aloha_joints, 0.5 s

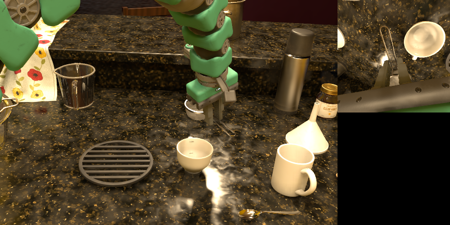R joints 29 14 9 19 -13 14 -68, 566 -408 1037, 27 -15 -95, -50 82 -27, 17. Torso joints 393. Camera -189 -297 1461, 88 0 -48, 2 -100 4
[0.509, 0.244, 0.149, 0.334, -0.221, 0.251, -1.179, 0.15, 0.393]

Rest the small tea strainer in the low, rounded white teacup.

[0.663, 0.183, 0.055, 0.430, -0.233, 0.201, -1.088, 0.00, 0.393]
